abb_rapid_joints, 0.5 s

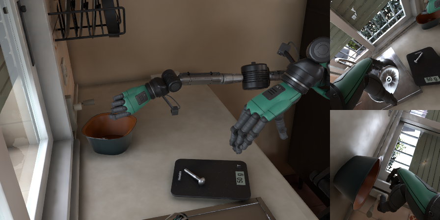R joints 99 15 -61 32 48 -30 -60, 887 -240 1030, 76 -53 -38, 57 82 -1, 26, tips 16 18 107, 17 75 108, 6 44 71, -10 40 63, -22 40 56. L joints 107 40 -50 90 64 -106 37, 585 205 1142, 0 0 -100, -100 0 0, 96, tips 15 12 123, 21 -106 124, 4 -106 125, -13 -107 122, -28 -104 102. Torso joints 168. Camera 902 776 1557, -16 -87 -47, -98 21 -5
T_ROB_R: MoveAbsJ [98.7,15.3,-60.9,31.8,47.7,-30.2,-60.0], vmax, fine, tool0;
T_ROB_R: g_MoveTo 26.4;
T_ROB_R: Set_thumb [16.1,18.3,106.9];
T_ROB_R: Set_index [16.5,75.0,107.9];
T_ROB_R: Set_middle [6.4,44.3,70.9];
T_ROB_R: Set_ring [-10.1,40.3,62.9];
T_ROB_R: Set_little [-21.8,39.7,55.9];
T_ROB_L: MoveAbsJ [107.0,40.1,-50.1,89.7,64.4,-105.6,37.2], vmax, fine, tool0;
T_ROB_L: g_MoveTo 96.0;
T_ROB_L: Set_thumb [15.1,12.0,123.1];
T_ROB_L: Set_index [21.1,-105.7,124.2];
T_ROB_L: Set_middle [4.0,-106.2,125.3];
T_ROB_L: Set_ring [-12.5,-106.9,121.5];
T_ROB_L: Set_little [-28.1,-104.4,102.2];
Set_torso [168.4];

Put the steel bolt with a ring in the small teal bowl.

T_ROB_R: MoveAbsJ [100.7,26.7,-64.7,53.6,44.6,-39.8,-48.5], vmax, fine, tool0;
T_ROB_R: Set_thumb [16.0,18.3,107.3];
T_ROB_R: Set_index [16.9,75.0,107.8];
T_ROB_R: Set_middle [6.4,43.7,73.9];
T_ROB_R: Set_ring [-10.1,40.6,66.1];
T_ROB_R: Set_little [-21.3,39.7,58.2];
T_ROB_L: MoveAbsJ [107.0,40.2,-50.1,89.8,64.4,-105.6,37.2], vmax, fine, tool0;
